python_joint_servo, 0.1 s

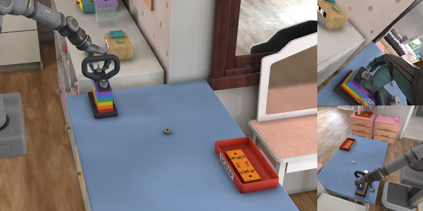R joints -71 43 -34 92 -13 25 62, 478 332 139, 0 0 -100, 100 -1 0, 31, tips 12 18 105, 20 61 105, 5 61 105. Torso joints 554. Base. Camera 209 -1489 1081, 23 82 -52, 96 -26 2
arm.servo_j([-1.246, 0.747, -0.593, 1.614, -0.227, 0.444, 1.075])
arm.gripper.move(0.031)
arm.move_thumb(0.012, 0.018, 0.105)
arm.move_index(0.020, 0.061, 0.105)
arm.move_middle(0.005, 0.061, 0.105)
torso.move(0.554)
base.move(0.000, 0.000, 0.000)

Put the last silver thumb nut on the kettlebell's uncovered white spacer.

arm.servo_j([-1.251, 0.656, -0.598, 1.602, -0.237, 0.531, 1.032])
arm.gripper.move(0.030)
arm.move_thumb(0.013, 0.018, 0.105)
arm.move_index(0.020, 0.062, 0.105)
arm.move_middle(0.005, 0.060, 0.105)
